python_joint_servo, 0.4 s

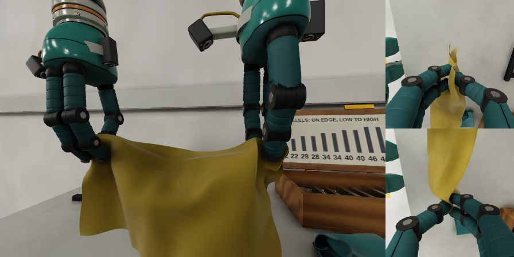R joints 142 50 -99 114 123 -71 81, 365 -24 189, 0 0 -100, 100 4 0, 0, tips 0 -7 146, 12 6 148, -12 6 147. L joints 148 81 -117 129 -61 67 64, 368 184 178, 2 -11 -99, 100 1 1, 0, tips 0 11 147, 12 -3 148, -12 -3 148. Torso joints 441. Base. Head 12 0. Camera 192 19 203, 98 21 0, 21 -98 0
right.servo_j([2.483, 0.864, -1.731, 1.995, 2.144, -1.243, 1.420])
right.gripper.move(0.000)
right.move_thumb(0.000, -0.007, 0.146)
right.move_index(0.012, 0.006, 0.148)
right.move_middle(-0.012, 0.006, 0.147)
left.servo_j([2.585, 1.419, -2.034, 2.248, -1.064, 1.174, 1.117])
left.gripper.move(0.000)
left.move_thumb(0.000, 0.011, 0.147)
left.move_index(0.012, -0.003, 0.148)
left.move_middle(-0.012, -0.003, 0.148)
torso.move(0.441)
base.move(0.000, 0.000, 0.000)
head.move(0.208, 0.000)

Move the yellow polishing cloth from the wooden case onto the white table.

right.servo_j([2.470, 0.854, -1.750, 2.026, 2.116, -1.205, 1.490])
right.move_thumb(0.000, 0.005, 0.140)
right.move_index(0.012, -0.006, 0.143)
right.move_middle(-0.012, -0.005, 0.143)
left.servo_j([2.607, 1.389, -2.046, 2.270, -1.095, 1.237, 1.168])
left.move_thumb(0.000, 0.001, 0.143)
left.move_index(0.012, 0.005, 0.144)
left.move_middle(-0.012, 0.005, 0.144)
head.move(0.209, 0.002)
